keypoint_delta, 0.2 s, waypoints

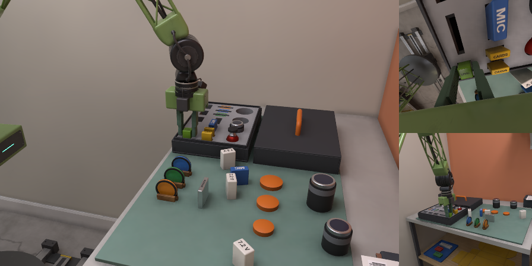R -39 456 916, 0 100 0, 96 0 -27, 30. Base. Camera 1332, 0 44 90, 100 1 0

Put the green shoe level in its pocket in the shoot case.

R500500500492500502509500498 B500500500
